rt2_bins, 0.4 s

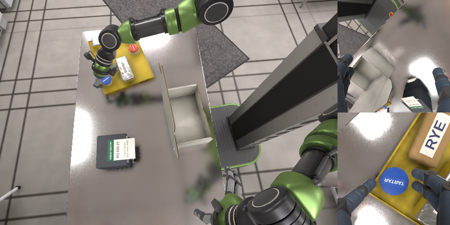R 665 -234 42, 20 -17 -97, -64 -77 0, 58, tips 0 -38 145, 12 37 146, -12 37 146. L 348 290 202, -5 -34 -94, 76 60 -26, 126, tips 0 75 145, 12 -74 147, -12 -74 147. Base. Camera 472 235 764, -7 -34 -94, -98 18 1

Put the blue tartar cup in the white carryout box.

0 128 128 124 128 128 128 168 128 132 128 128 124 128 128 124 128 128 128 128 128 128 128 0 128 128 128 128 128 128 128 128 128 128 128 128
